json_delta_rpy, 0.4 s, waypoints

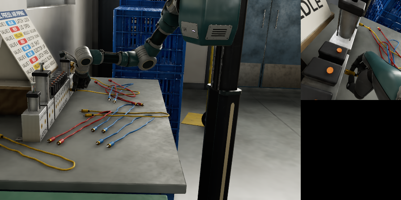R 481 -411 39, 30 -3 -95, -43 -90 -11, 1, tips 15 36 105, 18 57 108, 7 46 62, -10 43 56, -22 42 50. Base. Camera 758 1225 492, -37 -89 -28, -93 37 5

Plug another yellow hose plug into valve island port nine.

{"arm": {"position": {"x": 11.9, "y": 0.0, "z": 2.5}, "rotation": {"roll": 0.0, "pitch": 0.0, "yaw": 0.1}, "grip": 0.00, "thumb": {"thumb_x": 6.0, "thumb_y": 25.9, "thumb_z": -19.0}, "index": {"index_x": 6.1, "index_y": -26.0, "index_z": -20.0}, "middle": {"middle_x": 0.0, "middle_y": 0.0, "middle_z": 0.1}, "ring": {"ring_x": -0.1, "ring_y": 0.0, "ring_z": -0.1}, "little": {"little_x": -0.4, "little_y": -0.1, "little_z": 0.2}}, "base": {"forward": -0.1, "left": 0.0, "turn_left": 0.0}}
